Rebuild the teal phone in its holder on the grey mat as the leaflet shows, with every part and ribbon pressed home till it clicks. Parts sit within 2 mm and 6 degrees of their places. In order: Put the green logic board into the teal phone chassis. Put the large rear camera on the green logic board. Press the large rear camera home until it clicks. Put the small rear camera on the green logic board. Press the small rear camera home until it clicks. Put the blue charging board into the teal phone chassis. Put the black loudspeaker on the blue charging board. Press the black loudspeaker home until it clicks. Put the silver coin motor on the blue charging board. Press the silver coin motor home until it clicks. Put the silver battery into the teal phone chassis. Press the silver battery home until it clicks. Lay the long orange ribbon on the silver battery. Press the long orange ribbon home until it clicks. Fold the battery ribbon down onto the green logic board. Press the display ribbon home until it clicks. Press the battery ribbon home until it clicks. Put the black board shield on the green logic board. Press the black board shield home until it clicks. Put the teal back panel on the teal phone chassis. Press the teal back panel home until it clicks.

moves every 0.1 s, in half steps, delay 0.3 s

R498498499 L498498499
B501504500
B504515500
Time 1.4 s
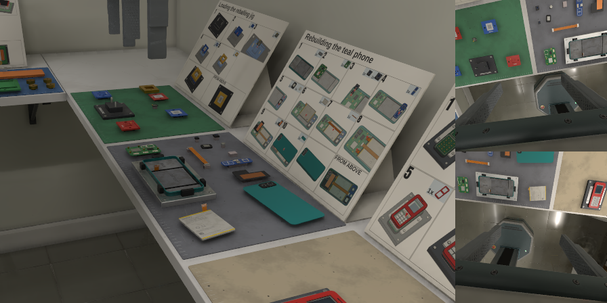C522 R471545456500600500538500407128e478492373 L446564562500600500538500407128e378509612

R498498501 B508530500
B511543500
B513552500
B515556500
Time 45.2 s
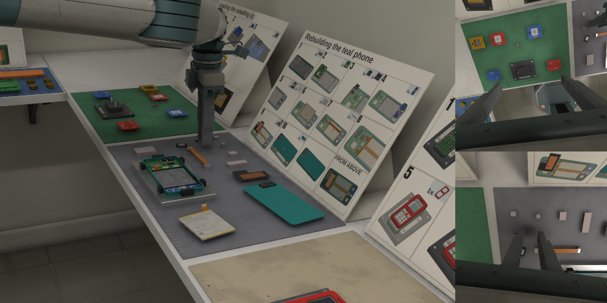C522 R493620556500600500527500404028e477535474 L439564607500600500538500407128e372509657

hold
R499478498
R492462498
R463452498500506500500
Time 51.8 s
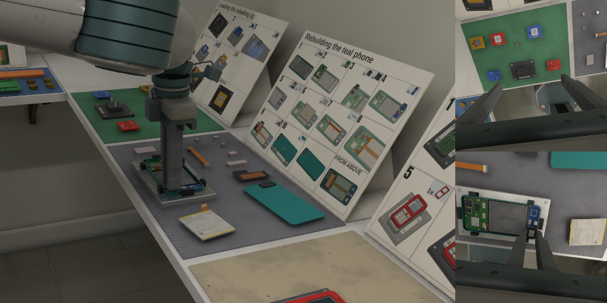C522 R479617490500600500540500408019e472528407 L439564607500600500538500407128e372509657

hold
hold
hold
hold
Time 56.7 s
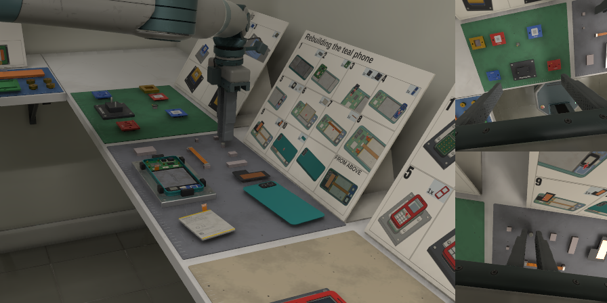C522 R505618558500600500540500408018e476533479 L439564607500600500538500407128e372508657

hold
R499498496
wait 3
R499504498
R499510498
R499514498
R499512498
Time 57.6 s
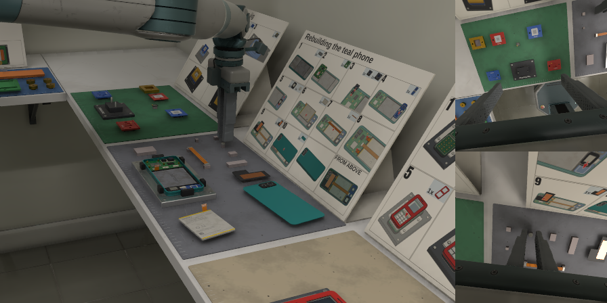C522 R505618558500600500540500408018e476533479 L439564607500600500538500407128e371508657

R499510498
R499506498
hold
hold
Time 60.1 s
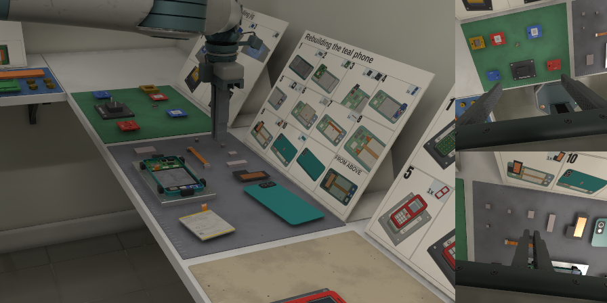C522 R500612537501600500540500408009e480528455 L439564607500600500538500407128e371508657

R468500366
R469504377
R474508395
R480516426
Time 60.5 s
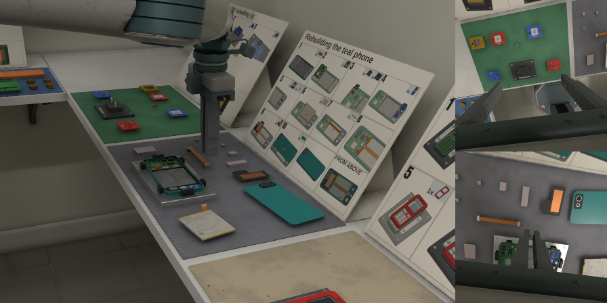C522 R495611515501600500540500408009e479526433 L439564607500600500538500407128e371509657

R488520455
R491516479
R496508491
hold
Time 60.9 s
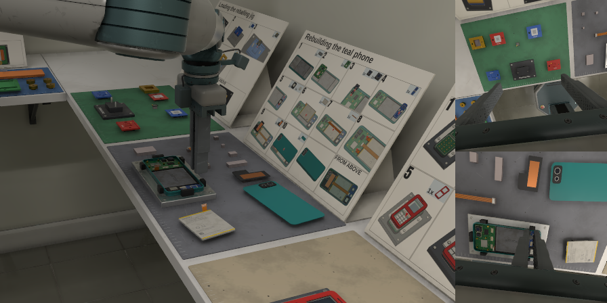C522 R491613497500600501540500408009e475526415 L439564607500600500538500407128e372509657

R499500498
hold
hold
hold
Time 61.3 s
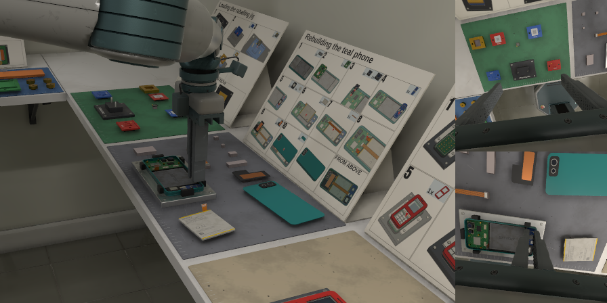C522 R491615495500600500540500408009e475527413 L439564607500600500538500407128e372509657

hold
R498498501
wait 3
R499504502500500500490
R499508502
R500512500
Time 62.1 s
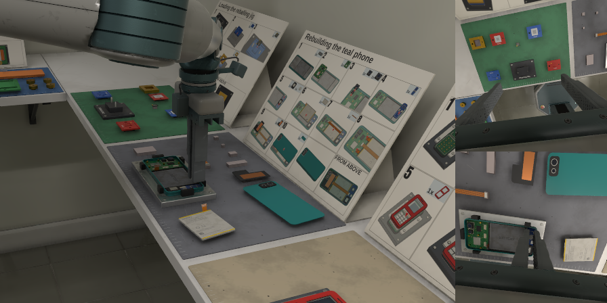C522 R490615495500600500540500408009e475527413 L439564607500600500538500407128e372509657

R498512499
R498510499
R498506499501500498510
R498502499501500498506
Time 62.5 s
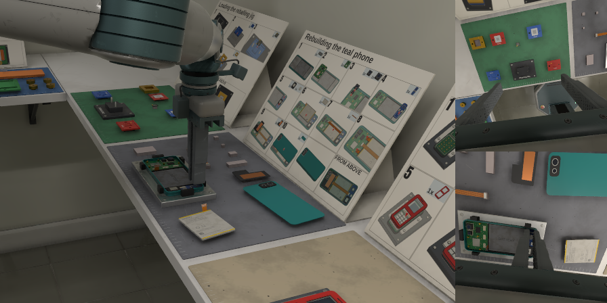C522 R491617495500600500540500408008e475528414 L439564607500600500538500407128e372509657

hold
hold
hold
hold
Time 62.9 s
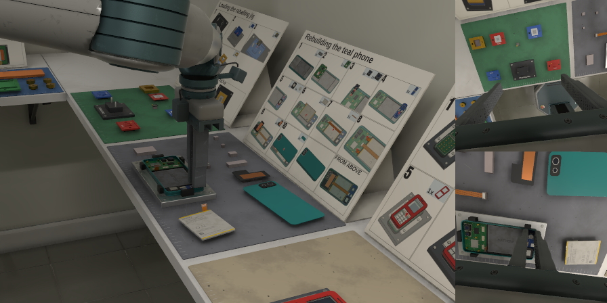C522 R491618495500600500540500408014e475529414 L439564607500600500538500407128e372509657

R498496499
R498492499500500500486
hold
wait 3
R494500498
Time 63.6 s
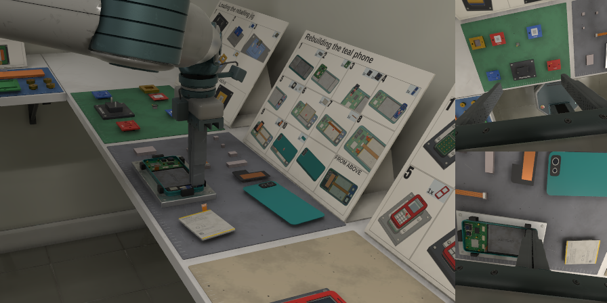C522 R491617495501600500540500408000e475529414 L439564607500600500538500407128e372509657

R492502498
R492508498
R494512498
R496514499
R498514499
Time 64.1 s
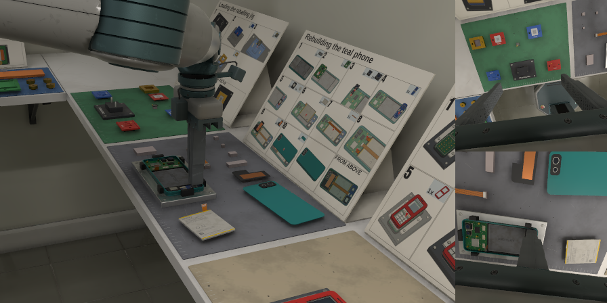C522 R490617495501600500540500408000e475529414 L439564607500600500538500407128e372509657

R498514499
R498516499
hold
hold
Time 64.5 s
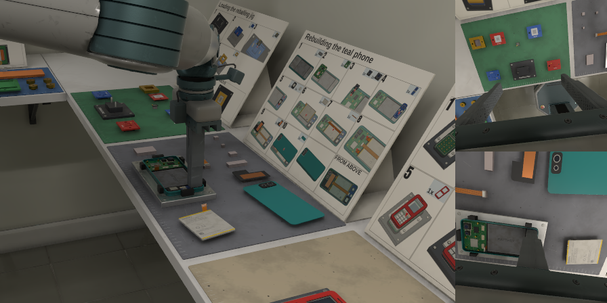C522 R490619495501600500540500408000e475529414 L439564607500600500538500407128e372509657

R498506499
R499494498
R500474492500498500500
R502456478502496501540e495472482
R510452443502492501540
R515466402500486500540
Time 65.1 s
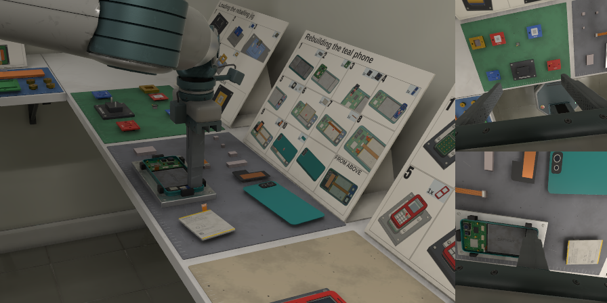C522 R490619495501600500540500408000e475530414 L439564607500600500538500407128e372509657

R524482374500482500540
R526494364500480500540
R525502374500482500515
R520512393500486500500
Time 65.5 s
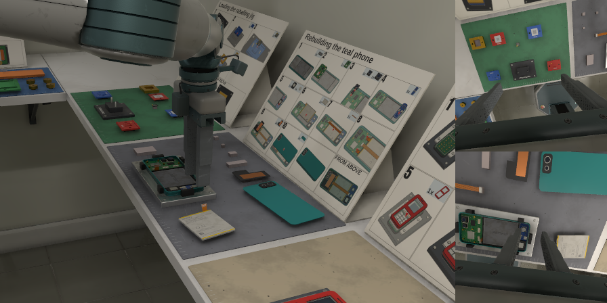C522 R491613488500600500544500410043e472525406 L439564607500600500538500407128e372509657

R513520427498490499500
R506526458
R501522482
Re503502505
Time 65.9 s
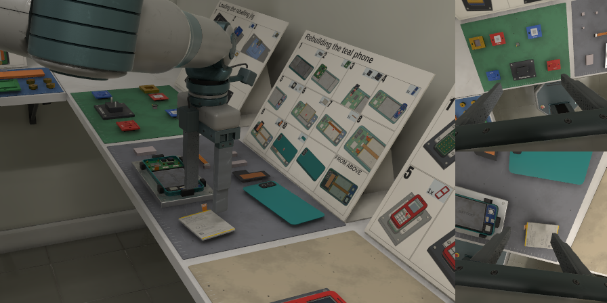C522 R496613467500600501553501415088e463525390 L439564607500600500538500407128e372509657

hold
R498498499500500500500
R498498501
hold
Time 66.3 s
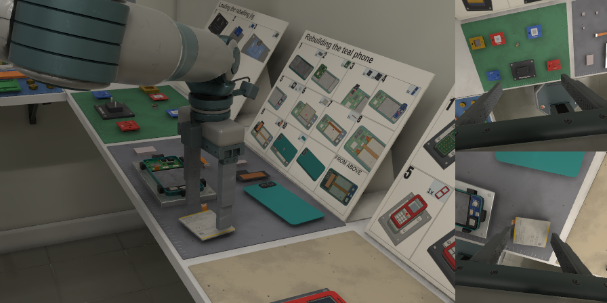C522 R497617462500600500555500416088e461527387 L440564607500600500538500407128e372509657

R498502501
R498510499
R498518499
R498520499
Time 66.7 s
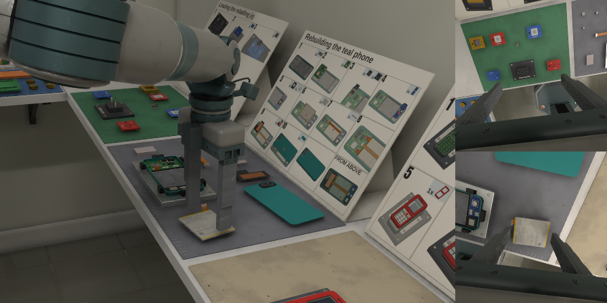C522 R497617462500600500555500416088e461526387 L439564607500600500538500407128e372508657

R498516499
R498512499
hold
hold
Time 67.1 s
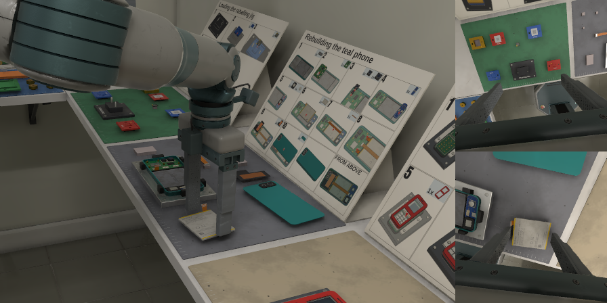C522 R497620462500600500555500416088e462527388 L439564607500600500538500407128e372508657

hold
R498500501500500500496
hold
hold
R498498499500500500496
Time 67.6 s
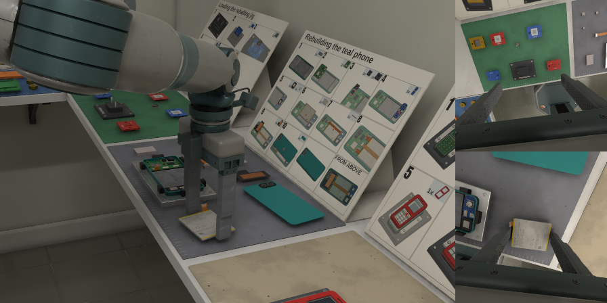C522 R497621462500600500555500416088e462528388 L439564607500600500538500407128e372508657

hold
R498496499500500500496
hold
hold
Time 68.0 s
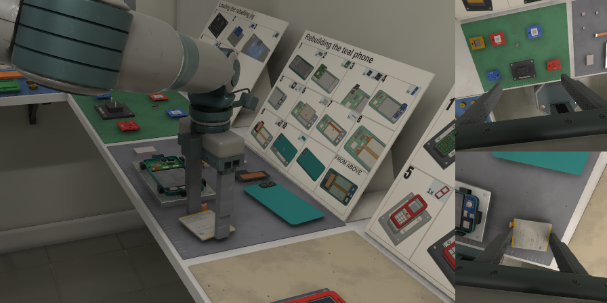C522 R497621462500600500555500416080e462528388 L439564607500600500538500407128e372508657

hold
R498498499
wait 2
R498478501
R494460507
R485444531500504500500
R474444561500506500500e526478539
R462460589500510500500e539486561
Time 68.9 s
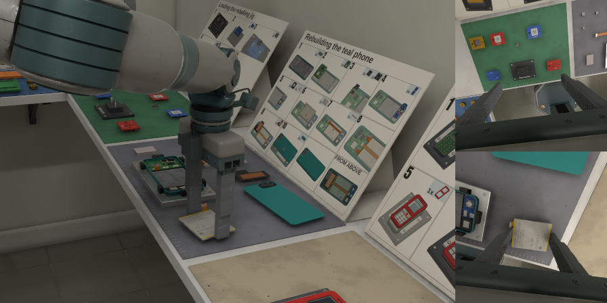C522 R497621462500600500555500416079e462528388 L440564607500600500538500407128e372508657

R457476606500510500500e546490578
R453490615500512500500
R450494617500512500500
R450498617500512500500
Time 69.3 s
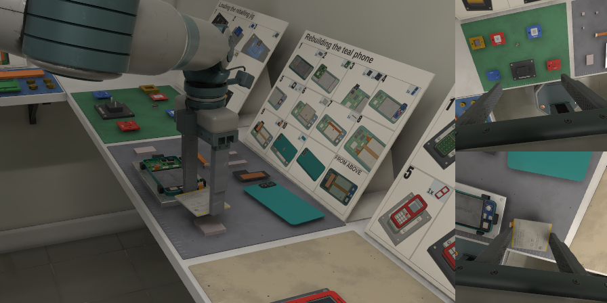C522 R494613469500600500552500415079e464525392 L439564607500600500538500407128e372509657

R451498613500512500500
R457502600502510501500
R463504585502510501500
R475510559
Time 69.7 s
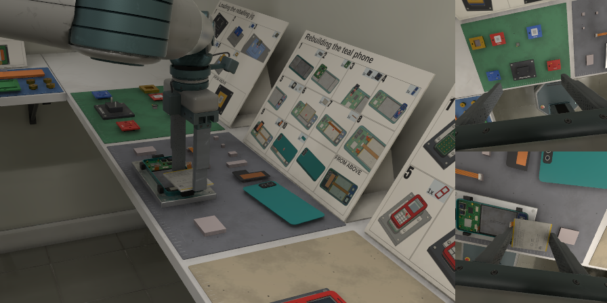C522 R486612488500600500546500411079e472525406 L440564607500600500538500407128e372509657

R483514537
R491512516
hold
hold
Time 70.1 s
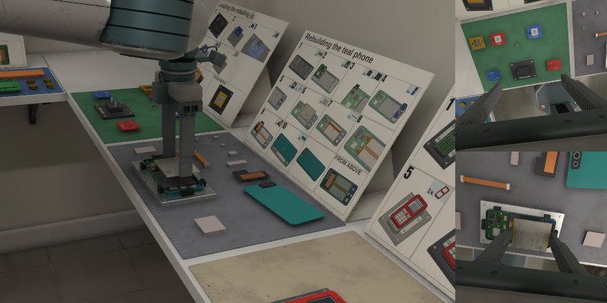C522 R480612503500600500542500409079e477527420 L439564607500600500538500407128e372509657

R498500499
hold
hold
R498506499500502500490
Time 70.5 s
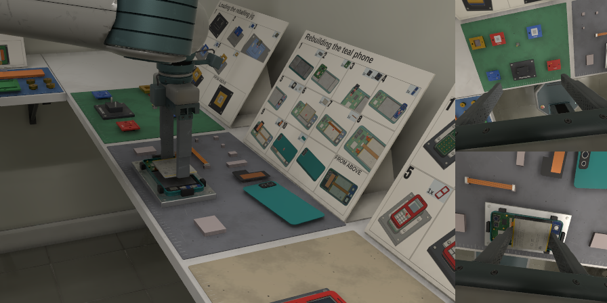C522 R479614505500600500541500409079e477528422 L439564607500600500538500407128e372509657

R498512499
R498516499e502502509
R499516498e501506511
R499512498
R499510498500500500510
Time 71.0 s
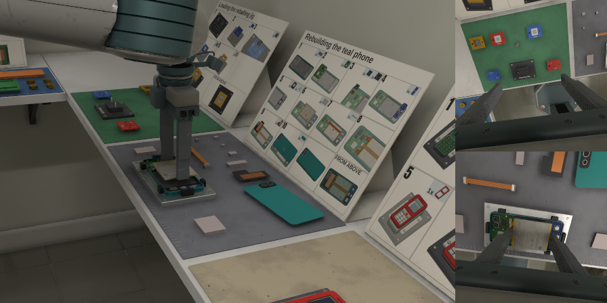C522 R479616505500600500540500409079e477529422 L439564607500600500538500407128e372509657

R499504498500500500506
hold
R498500499
hold
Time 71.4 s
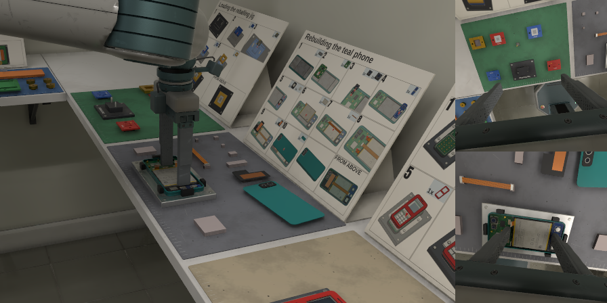C522 R480618505500600500540500408089e477529423 L439564607500600500538500407128e372509657

hold
R498494499
R498492499500500500460
R498492499500500500460
R499494498500500500463
hold
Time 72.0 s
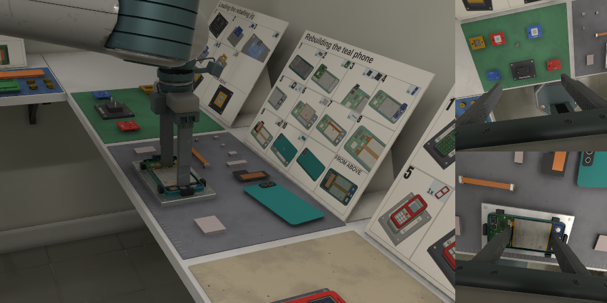C522 R480618505500600500540500408085e477530423 L439564607500600500538500407128e372509657

hold
R496500499
R497502497
R495508496
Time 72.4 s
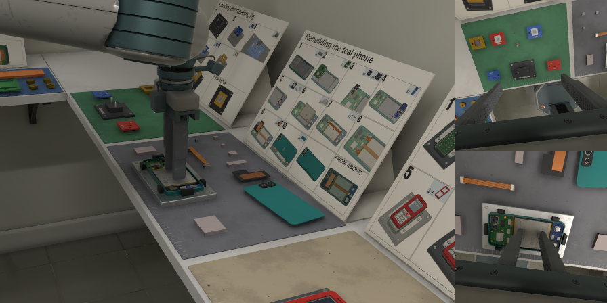C522 R480617505500600500540500408036e477529423 L439564607500600500538500407128e372509657

R497512497
R496516499
R498516499
R498518499
R498520499
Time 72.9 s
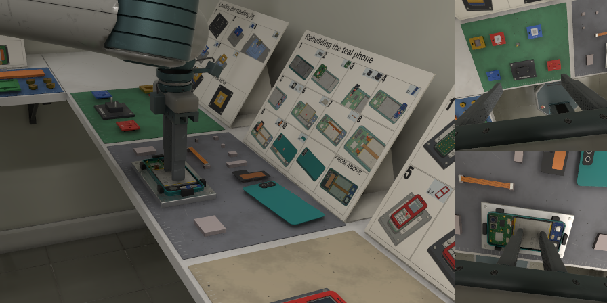C522 R479618505500600500540500408036e477530422 L439564607500600500538500407128e372509657

R498520499500500500500
hold
hold
hold
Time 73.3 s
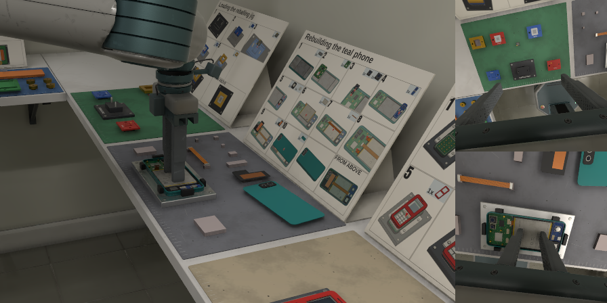C522 R479619505500600500540500408036e477530423 L439564607500600500538500407128e372509657

R498508499
R498496499
R498490499500508500500
R498482499500516500500
R499472502500530500500
R500464506500540500481
R505468520500546500500
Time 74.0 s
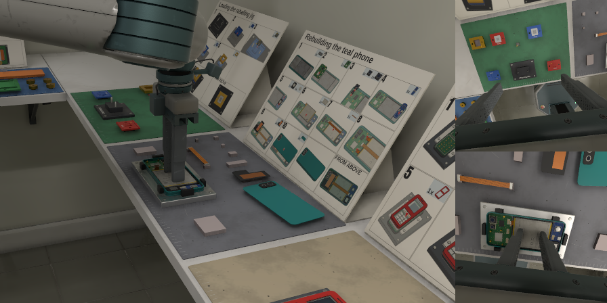C522 R479619505500600500540500408036e477530423 L440564607500600500538500407128e372509657

R509474536500548500500
R513484548500550500500
R515490556500550500500e511494555
R517494559501550498500e510500559
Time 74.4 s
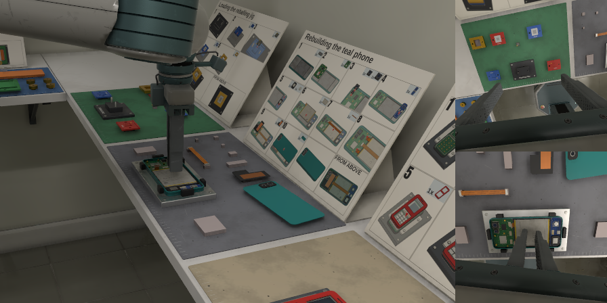C522 R480614506500600500521500402017e478528423 L439564607500600500538500407128e372509657

R518496561501550498500e509502563
R518498559501550498500
R518498559500550500500
R518498559500550500500
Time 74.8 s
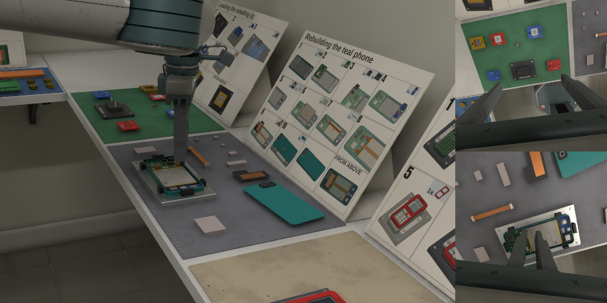C522 R482612515500600500493500400017e479528431 L439564607500600500538500407128e372509657

R517498559500550500500
R517500557501550498500
R516500552501550498500
R513504548502550499500
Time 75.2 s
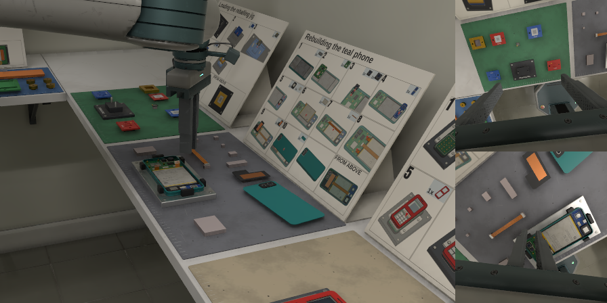C522 R486612524500600499465499406017e480529441 L439564607500600500538500407128e372509657

R511508541502550499500
R508516529501550498500
R507520521501550498500
R503522511501550498500
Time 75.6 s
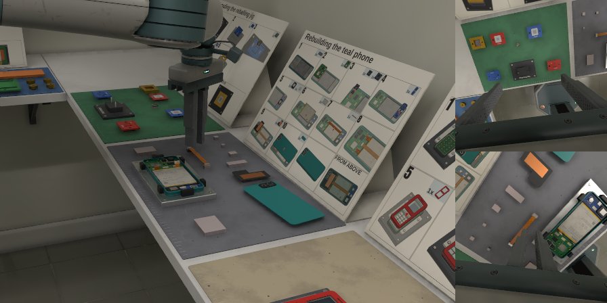C522 R488612534500600499440499420017e480530450 L439564607500600500538500407128e372509657

R501522504500550500500
R498518499500544500500
R499512498500534500500
R499506498502520499500
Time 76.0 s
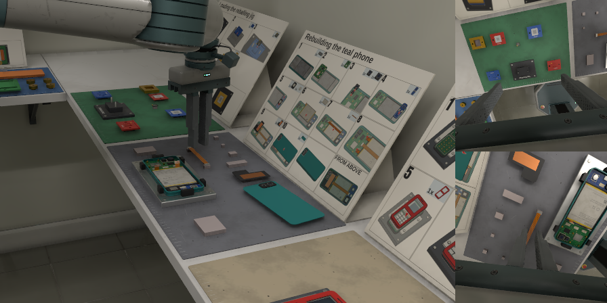C522 R490615538500600499420500440017e480532455 L439564607500600500538500407128e372509657

hold
hold
R498498499500502500500
hold
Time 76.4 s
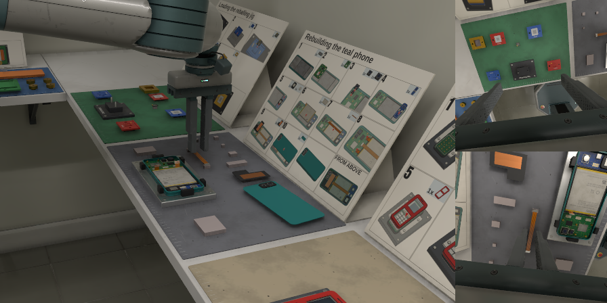C522 R490618538500600499409500458017e480534455 L439564607500600500538500407128e372509657

hold
hold
R499504498
R499510496
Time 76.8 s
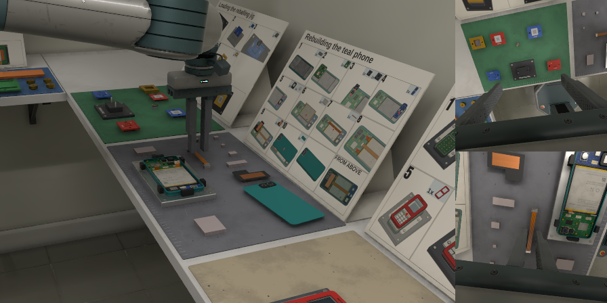C522 R490618538500600500409500459017e480535455 L439564607500600500538500407128e372509657

R499516496
R499514498
R499512498
hold
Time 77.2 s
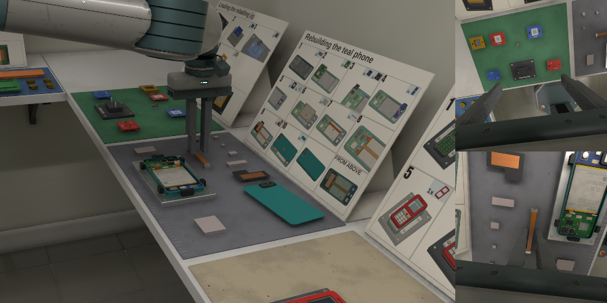C522 R490619538500600500409500460017e480535455 L439564607500600500538500407128e372509657

R499504498
hold
R499500498500500500497
R499498498500500500496
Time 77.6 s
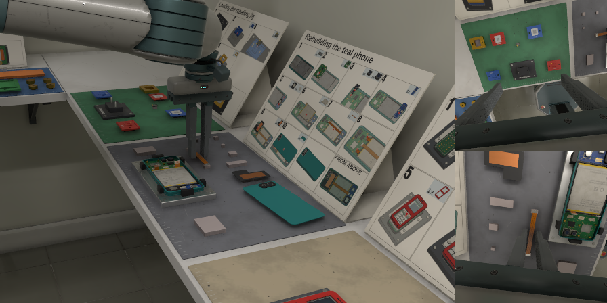C522 R490621538500600500409500460017e480536455 L439564607500600500538500407128e372509657

hold
R499498498500500500497
hold
R499498498500500500497
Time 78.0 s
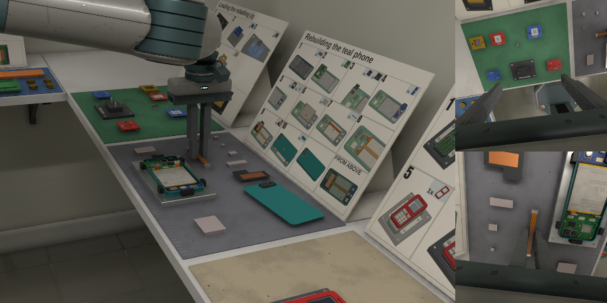C522 R490622538500600500409500460013e480537455 L439564607500600500538500407128e372509657

hold
hold
hold
hold
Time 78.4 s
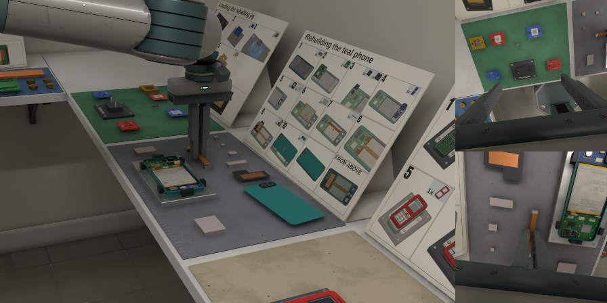C522 R490622538500600500409500460008e480537455 L439564607500600500538500407128e372509657

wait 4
R499478498
R496458493e504474495
R490442470e506462473
R481442443
R471456413
R464476392
R463490383
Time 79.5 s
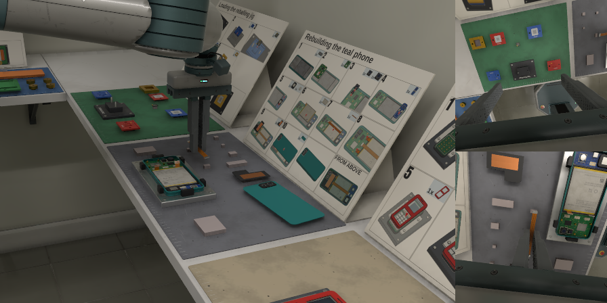C522 R489617537500600500409500460008e480533454 L439564607500600500538500407128e372509657

R461498383
R465502396
R469508412
R480514440
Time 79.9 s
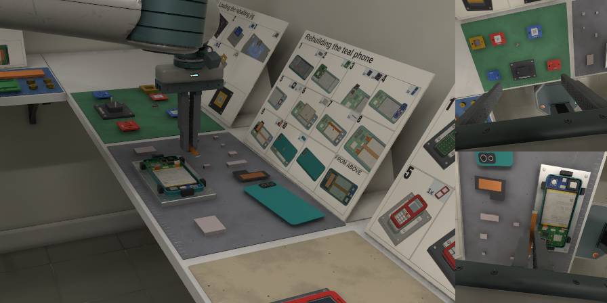C522 R485612522500600500409500459008e480529438 L439564607500600500538500407128e372509657

R487520465
R494516486
hold
hold
